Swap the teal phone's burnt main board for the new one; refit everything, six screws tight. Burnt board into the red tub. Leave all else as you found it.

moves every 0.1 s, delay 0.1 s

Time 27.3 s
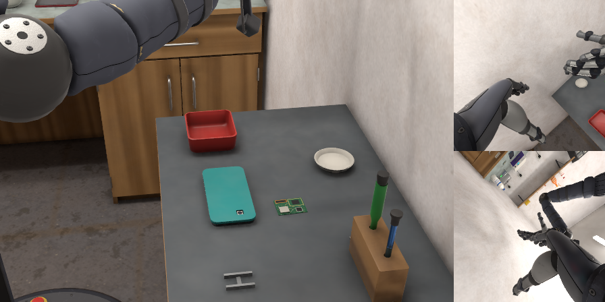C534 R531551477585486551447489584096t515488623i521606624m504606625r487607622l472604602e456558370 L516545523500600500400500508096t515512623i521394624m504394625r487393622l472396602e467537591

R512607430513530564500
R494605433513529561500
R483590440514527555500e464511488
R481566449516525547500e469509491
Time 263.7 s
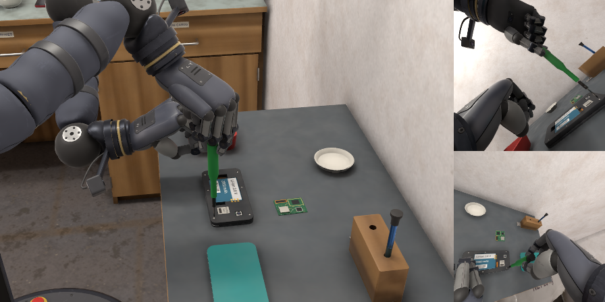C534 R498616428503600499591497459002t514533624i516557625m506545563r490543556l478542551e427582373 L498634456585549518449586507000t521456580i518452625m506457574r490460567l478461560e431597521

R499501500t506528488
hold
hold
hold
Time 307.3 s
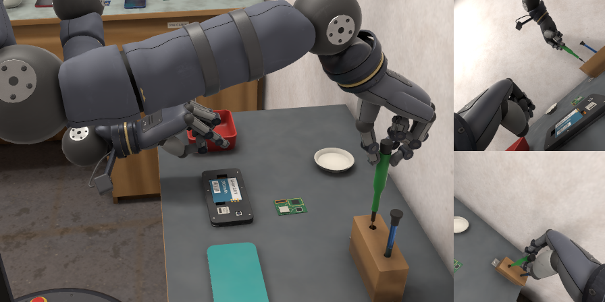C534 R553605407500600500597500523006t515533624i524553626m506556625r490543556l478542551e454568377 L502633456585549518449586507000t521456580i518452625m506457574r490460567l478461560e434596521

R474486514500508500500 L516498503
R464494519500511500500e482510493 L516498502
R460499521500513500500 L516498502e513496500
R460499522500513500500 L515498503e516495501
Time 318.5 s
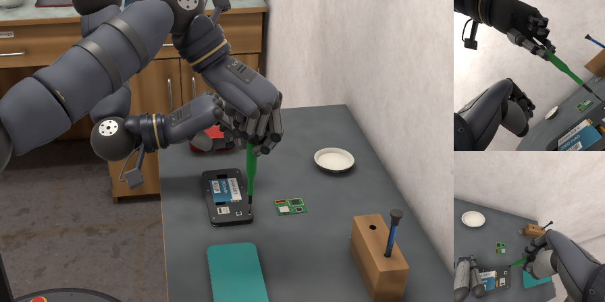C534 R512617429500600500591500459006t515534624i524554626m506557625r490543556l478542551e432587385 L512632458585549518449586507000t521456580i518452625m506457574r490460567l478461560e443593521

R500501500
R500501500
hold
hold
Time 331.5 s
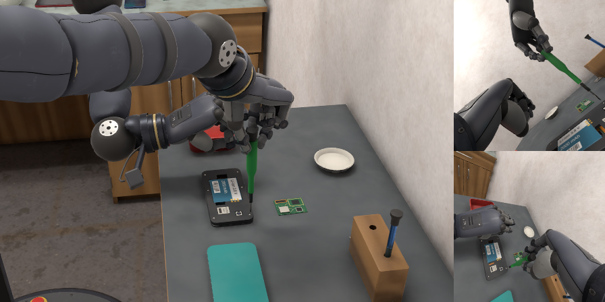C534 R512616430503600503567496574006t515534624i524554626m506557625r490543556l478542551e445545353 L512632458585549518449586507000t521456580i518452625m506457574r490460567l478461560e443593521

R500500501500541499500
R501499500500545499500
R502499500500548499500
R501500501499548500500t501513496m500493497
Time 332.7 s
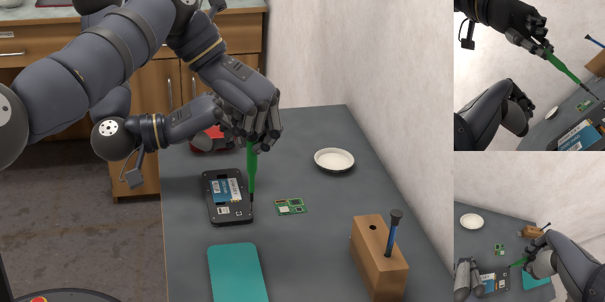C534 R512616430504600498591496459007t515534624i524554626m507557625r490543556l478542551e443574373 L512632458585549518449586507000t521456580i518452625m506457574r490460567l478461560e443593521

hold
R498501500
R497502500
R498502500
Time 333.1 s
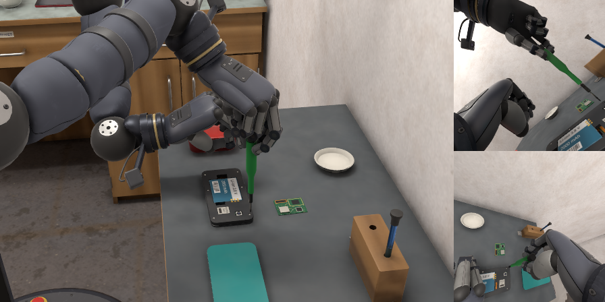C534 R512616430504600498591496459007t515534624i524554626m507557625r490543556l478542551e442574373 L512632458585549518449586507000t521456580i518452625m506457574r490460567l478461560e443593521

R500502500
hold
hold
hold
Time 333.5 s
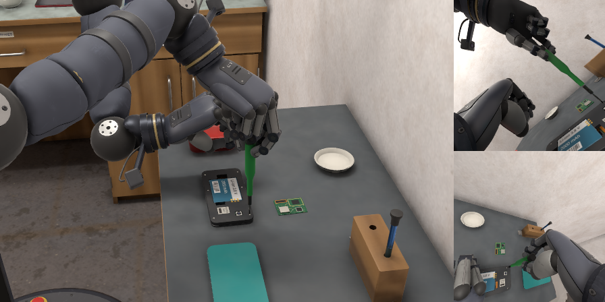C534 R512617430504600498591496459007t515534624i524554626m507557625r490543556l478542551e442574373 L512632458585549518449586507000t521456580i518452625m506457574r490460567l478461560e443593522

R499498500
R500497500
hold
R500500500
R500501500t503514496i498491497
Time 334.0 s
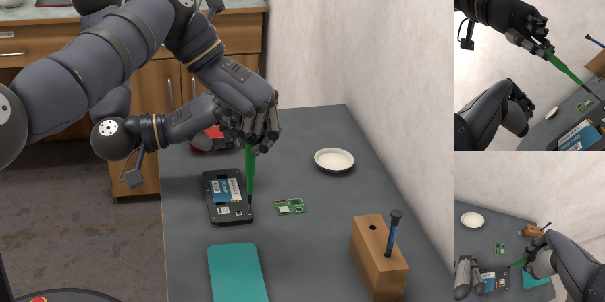C534 R512616430504600498591496459007t515534624i524554626m507557625r490543556l478542551e442574373 L512632458585549518449586507000t521456580i518452625m506457574r490460567l478461560e443593522

R500502500
hold
hold
hold
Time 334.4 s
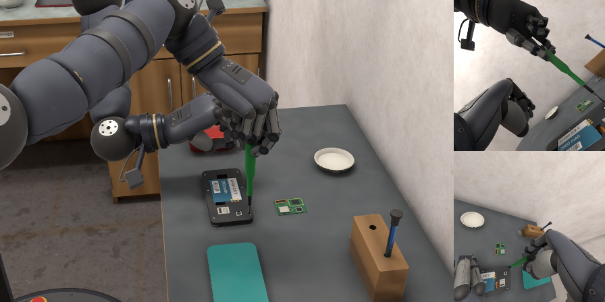C534 R512617430504600498591496459007t516534624i524554626m507557625r490543556l478542551e442574373 L512632458585549518449586507000t521456580i518452625m506457574r490460567l478461560e443593522

R500498500
R500497500
R500497500
R500499501
hold
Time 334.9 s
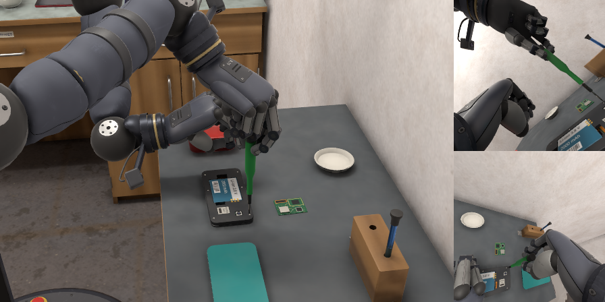C534 R512616430504600498591496459007t516534624i524554626m507557625r490543556l478542551e442574373 L512632458585549518449586507000t521456580i518452625m506457574r490460567l478461560e443593522

R500501501
hold
hold
hold
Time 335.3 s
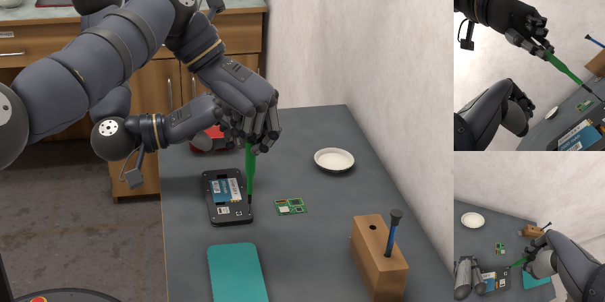C534 R512617430504600498591496459007t516534624i524554626m507557625r490543556l478542551e442574373 L512632458585549518449586507000t521456580i518452625m506457574r490460567l478461560e443593522

R500500501
hold
R500501500
R500502500
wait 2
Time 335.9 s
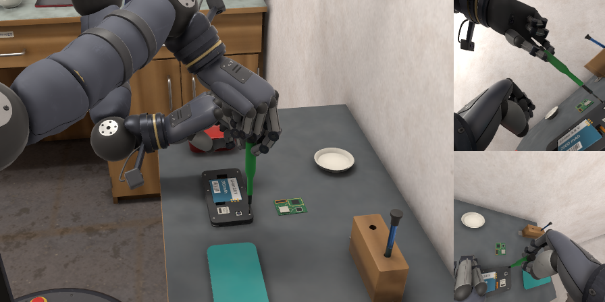C534 R512617430504600498591496459007t516534624i524554626m507557625r490543556l478542551e442575373 L512632458585549518449586507000t521456580i518452625m506457574r490460567l478461560e443593522

hold
R500498500
R500497500
hold
R500500500
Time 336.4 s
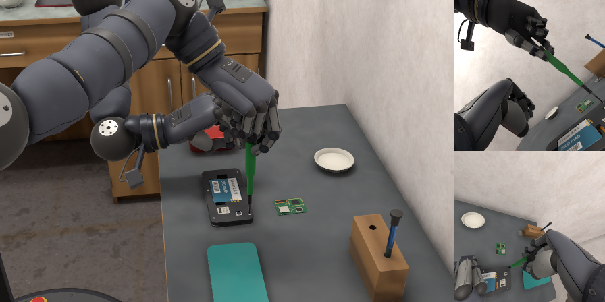C534 R512617430504600498591496459007t516534624i524554626m507557625r490543556l478542551e442574373 L512632458585549518449586507000t521456580i518452625m506457574r490460567l478461560e443593522

R500502500
hold
R500501500
hold
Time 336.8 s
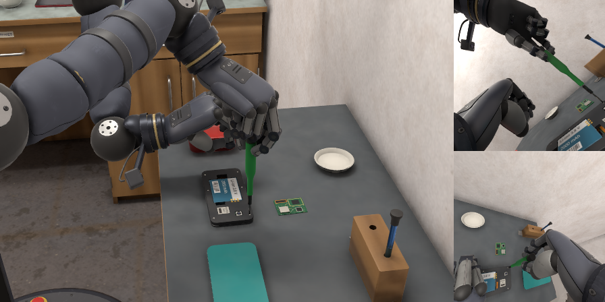C534 R512617430504600498591496459007t516534624i524554626m507557625r490543556l478542551e442575373 L512632458585549518449586507000t521456580i518452625m506457574r490460567l478461560e443593522

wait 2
R499501500
R499502500
R498503501
hold
R498504500
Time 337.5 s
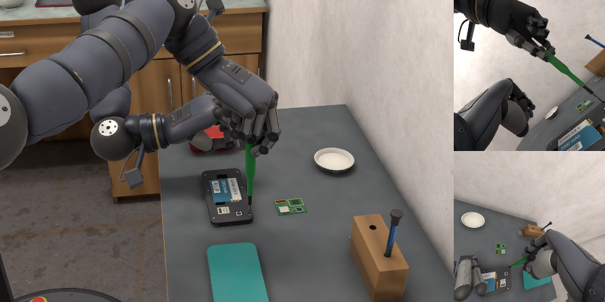C534 R512617430504600498591496459006t516534624i524554626m507557625r490543556l478542551e442575373 L512632458585549518449586507000t521456580i518452625m506457574r490460567l478461560e443593522

hold
hold
R499504500
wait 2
R499504500500497501500
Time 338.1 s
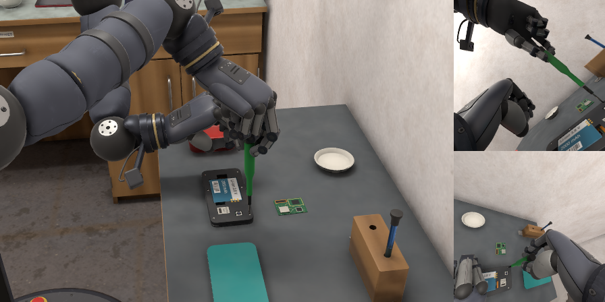C534 R511617430504600498591495459006t516534624i524554626m507557625r490543556l478542551e442575373 L512632458585549518449586507000t521456580i518452625m506457574r490460567l478461560e443593521

R499504499500493501500
R499504499500488500500
R499504499500486500500
R498504499500487501500
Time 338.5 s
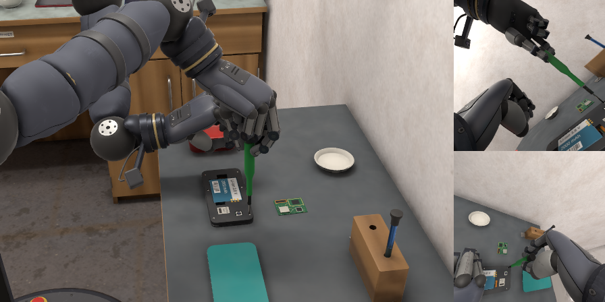C534 R511617430505600499595495471006t516533624i524554626m507556625r490543556l478542551e441573371 L512632458585549518449586507000t521456580i518452625m506457574r490460567l478461560e443593521

R499504499500490501500e498491489
hold
R499504500500498501500
R499504500
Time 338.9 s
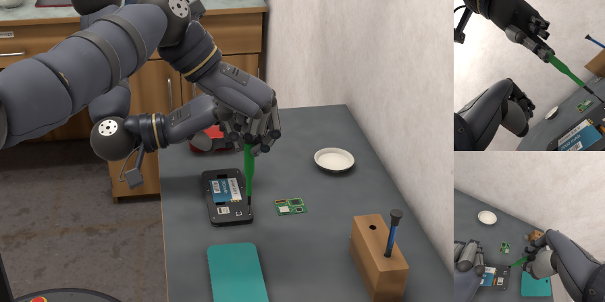C534 R511617430505600499598495482006t516533624i524554626m507556625r490543556l478542551e440570367 L512632458585549518449586507000t521456580i518452625m506457574r490460567l478461560e443593521

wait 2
R499503499
R500501499
R500499499
R500497500
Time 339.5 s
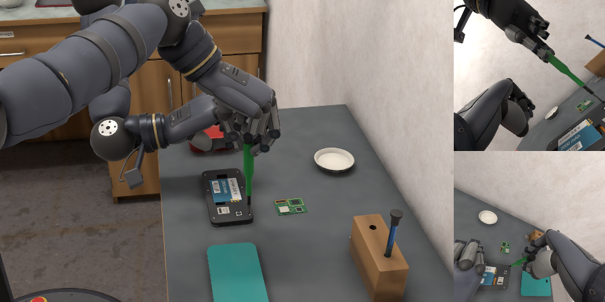C534 R511617430504600499598496482007t516533624i524554626m507556625r490543556l478542551e440570366 L512632458585549518449586507000t521456580i518452625m506457574r490460567l478461560e443593521

R501496500501500501500
R503497500
R503499499501500501500
hold
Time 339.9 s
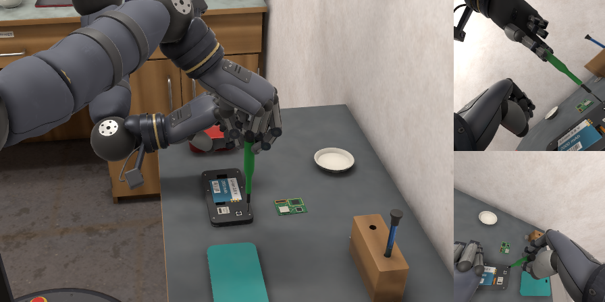C534 R511616430503600500598497482007t516533624i524554626m507556625r490543556l478542551e440569366 L512632458585549518449586507000t521456580i518452625m506457574r490460567l478461560e443593521

hold
R500501500
hold
hold
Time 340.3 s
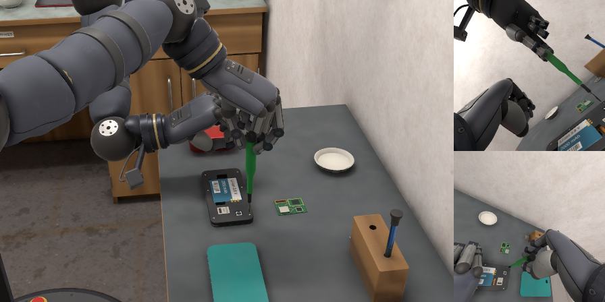C534 R512616430502600501598498482007t516533624i524554626m507556625r490543556l478542551e440569366 L512632458585549518449586507000t521456580i518452625m506457574r490460567l478461560e443593521

hold
R500500500
R501501500
R501502499
R500502500
Rt501514496m499493497
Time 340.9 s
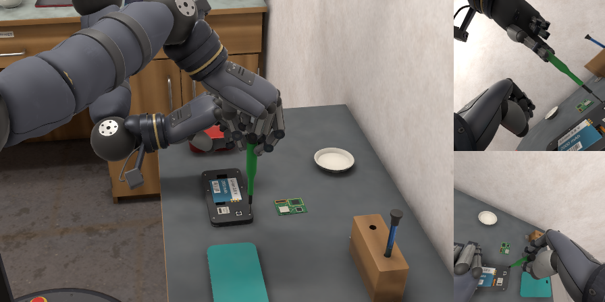C534 R512617429502600501598498482007t516533624i524554626m507556625r490543556l478542551e440569366 L512632458585549518449586507000t521456580i518452625m506457574r490460567l478461560e443593521

hold
hold
R500501500
R500502500
R500503500
R500504500
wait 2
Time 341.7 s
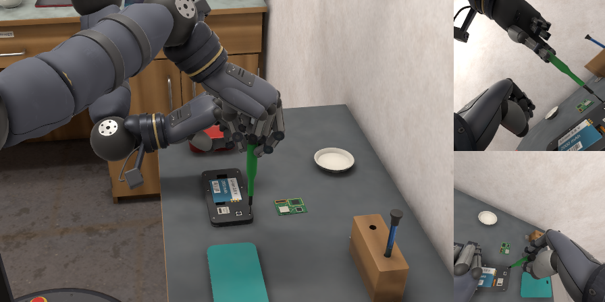C534 R512617430503600501598497482006t515533624i524554626m506556625r490543556l478542551e440570367 L512632458585549518449586507000t521456580i518452625m506457574r490460567l478461560e443593521

hold
R499504499500497500500
R499504499500493500500
R499504500500488500500
R500504500500485500500
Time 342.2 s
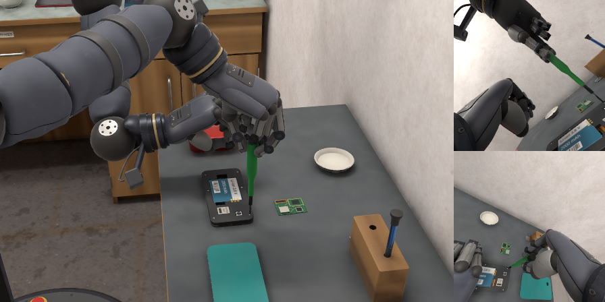C534 R512617430503600501599497487006t516533624i524554626m506556625r490543556l478542551e440569365 L512632458585549518449586507000t521456580i518452625m506457574r490460567l478461560e443593521

R500504499500487501500m500495498
R500504499500491501500
R500504500500495500500
hold
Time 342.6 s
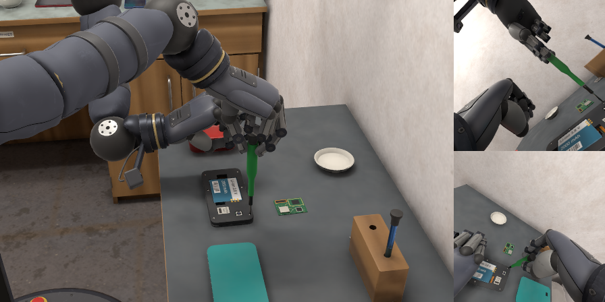C534 R512617430503600502600497504006t516533624i524554626m506556625r490543556l478542551e439566362 L512632458585549518449586507000t521456580i518452625m506457574r490460567l478461560e443593521

hold
R498504500
R497504500
hold
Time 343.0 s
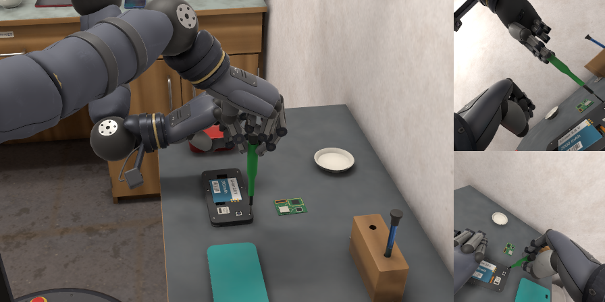C534 R512617430503600502600497506006t516533624i524554626m506556625r490543556l478542551e439565362 L512632458585549518449586507000t521456580i518452625m506457574r490460567l478461560e443593521

hold
hold
R499504500499496501500
R499504500499492501500
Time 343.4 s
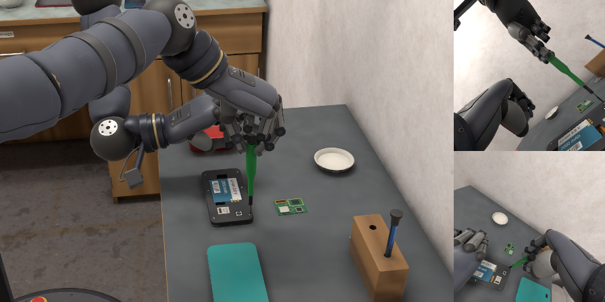C534 R512617430503600502600497507006t516533624i524554626m506556625r490543556l478542551e438566362 L512632458585549518449586507000t521456580i518452625m506457574r490460567l478461560e443593521

R499504499500490501500
R499504499500491500500
R500504498500494500500t500514496
R500504499
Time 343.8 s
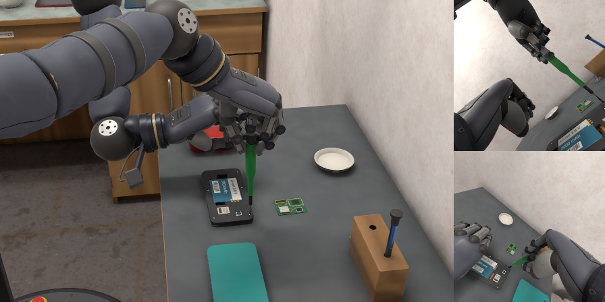C534 R512617430503600501598497519006t516533624i524554626m506556625r490543556l478542551e438563360 L512632458585549518449586507000t521456580i518452625m506457574r490460567l478461560e443593521

hold
hold
R499504500500496501500
R499504499500492501500
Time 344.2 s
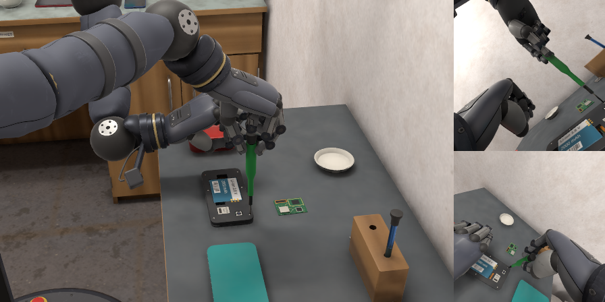C534 R512617430503600502597497522006t515533624i524554626m506556625r490543556l478542551e438562359 L512632458585549518449586507000t521456580i518452625m506457574r490460567l478461560e443593521

R500504499500491500500
R500504499500491500500e502492495
hold
hold
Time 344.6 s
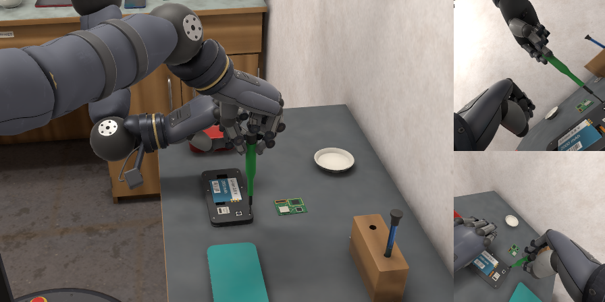C534 R512617430503600502594497533006t515534624i524553626m506556625r490543556l478542551e439559357 L512632458585549518449586507000t521456580i518452625m506457574r490460567l478461560e443593522

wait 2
R499503499
R499501499
R499499499
R500497499
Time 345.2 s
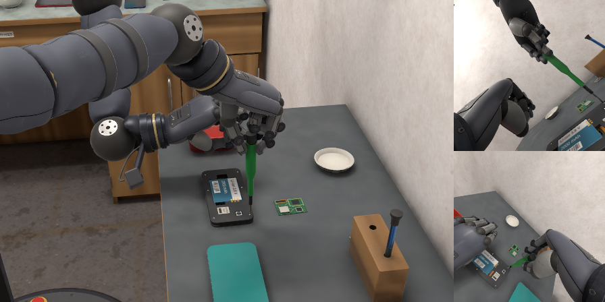C534 R511617430503600502594497533006t515533624i524553626m506556625r490543556l478542551e439559357 L512632458585549518449586507000t521456580i518452625m506457574r490460567l478461560e443593522

R501496500
hold
hold
R500500500
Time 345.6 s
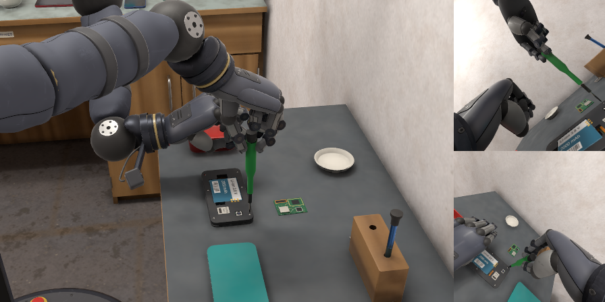C534 R512616430502600502594497533006t514534624i524553626m506557625r490543556l478542551e439559356 L512632458585549518449586507000t521456580i518452625m506457574r490460567l478461560e443593522

R500501500
hold
hold
R500500500t503514495
hold
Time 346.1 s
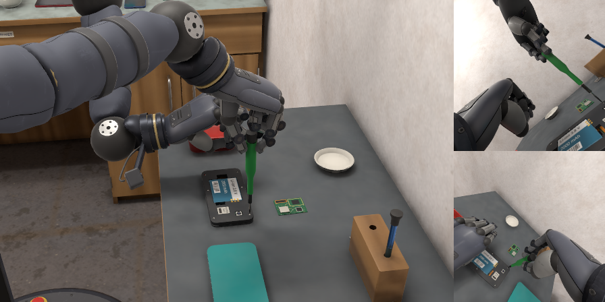C534 R512616430502600502594497533006t515534624i524553626m506557625r490543556l478542551e439559357 L512632458585549518449586507000t521456580i518452625m506457574r490460567l478461560e443593522

hold
R500483500
R501466500
R506459497
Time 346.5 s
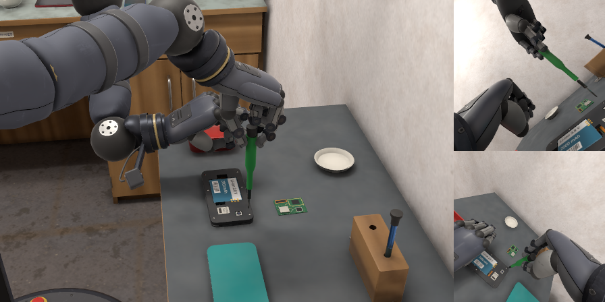C534 R512609430503600502594497533006t515534624i524554626m506556625r490543556l478542551e440556355 L512632458585549518449586507000t521456580i518452625m506457574r490460567l478461560e443593522

R514464493
R527477486500502501500
R538489480500503501500
R543497477500503500500e514492505
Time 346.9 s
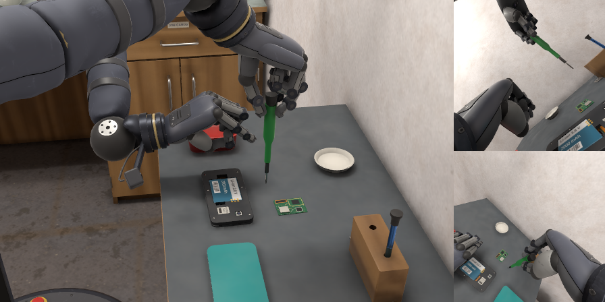C534 R522599424502600502595498531006t515534624i524554626m506556625r490543556l478542551e444551355 L512632458585549518449586507000t521456580i518452625m506457574r490460567l478461560e443593522

R544499477500503499500
R543500477499503499500
R543500477499503500500
R543499477500503500500
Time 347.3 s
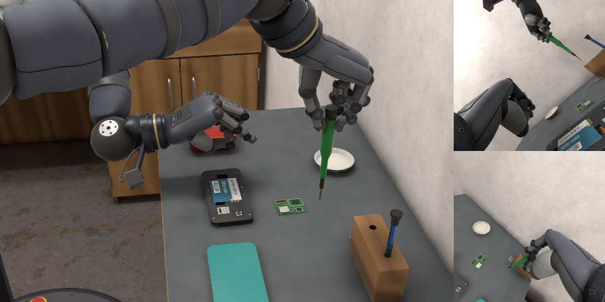C534 R539599415502600501596498528006t515534624i524554626m506556625r490543556l478542551e449550358 L512632458585549518449586507000t521456580i518452625m506457574r490460567l478461560e443593521

R540500479500503499500
R527507486499502499500
R513513493
R503511497
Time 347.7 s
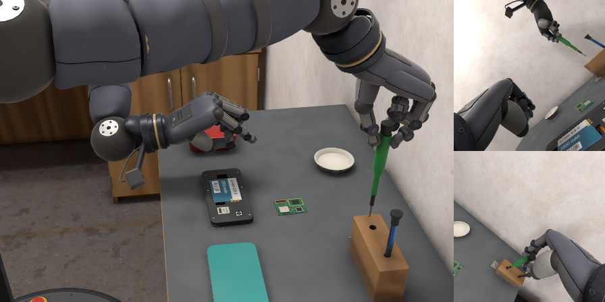C534 R553601407502600501597498524006t515534624i524554626m506556625r490543556l478542551e457549363 L512632458585549518449586507000t521456580i518452625m506457574r490460567l478461560e443593521

hold
hold
R500499501500501500500
hold
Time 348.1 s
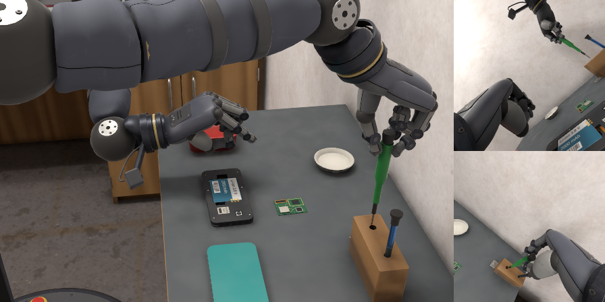C534 R553603407502600501597498524006t515534624i524554626m506556625r490543556l478542551e457550364 L512632458585549518449586507000t521456580i518452625m506457574r490460567l478461560e443593521

hold
R501500500
R501500500
hold
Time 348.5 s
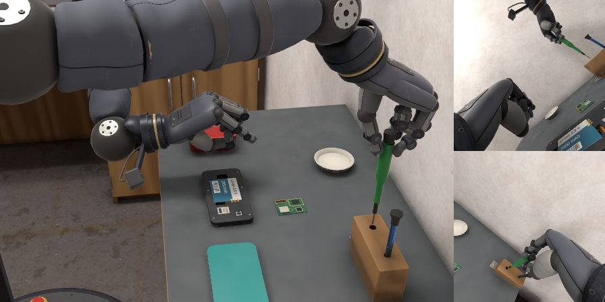C534 R554603407502600501597498523006t515534624i524554626m506556625r490543556l478542551e457550365 L512632458585549518449586507000t521456580i518452625m506457574r490460567l478461560e443593521

hold
R500506500
R500513500
R500517501
R500516501
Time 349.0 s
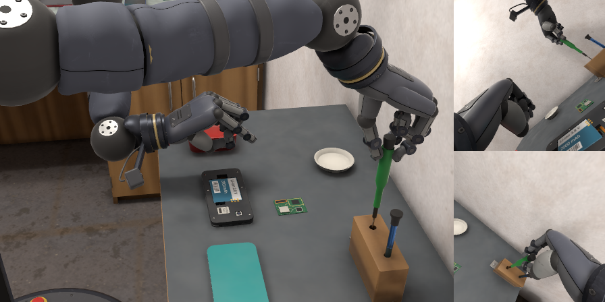C534 R554606407502600501597498524006t515534624i524554626m506556625r490543556l478542551e457552366 L512632458585549518449586507000t521456580i518452625m506457574r490460567l478461560e443593521

R500516501
R500515500
R500509499
R500503500
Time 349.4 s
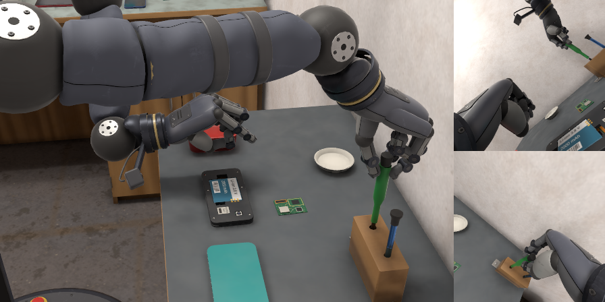C534 R554612407502600501597498524006t515534624i524554626m506556625r490543556l478542551e457554367 L512632458585549518449586507000t521456580i518452625m506457574r490460567l478461560e443593521

hold
Rt503513496i497490496m500494497
R499500500
R499502500
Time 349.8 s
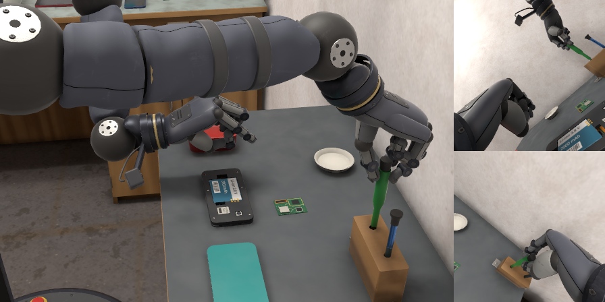C534 R554613407502600501597498524006t515534624i524554626m506556625r490543556l478542551e457554367 L512632458585549518449586507000t521456580i518452625m506457574r490460567l478461560e443593521

R500504500
R500505500e501498500
R500505500
hold
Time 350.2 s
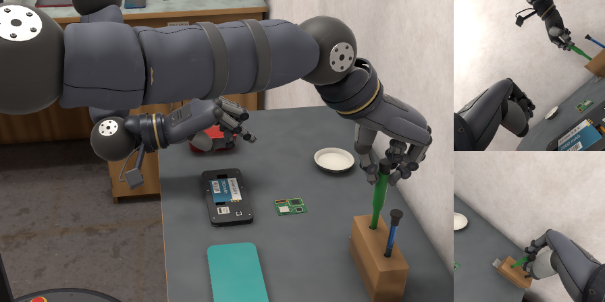C534 R554614407502600501597497524006t515533624i524553626m506556625r490543556l478542551e457554367 L512632458585549518449586507000t521456580i518452625m506457574r490460567l478461560e443593521

hold
hold
R500504498
R500504497
